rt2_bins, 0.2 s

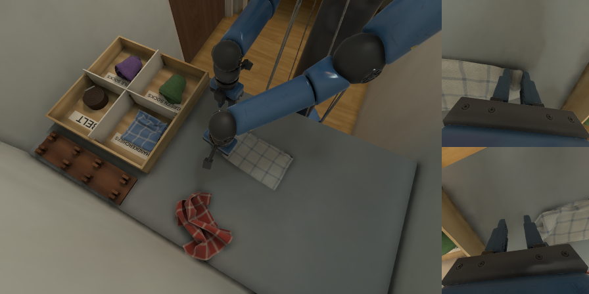R 307 -208 75, 3 -1 -100, 10 99 0, 33. L 439 -167 28, -7 -16 -98, -8 -98 17, 23. Base. Camera 664 9 731, -30 -22 -93, -50 86 -4

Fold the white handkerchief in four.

0 128 128 128 128 128 128 164 128 127 128 128 127 128 176 128 128 128
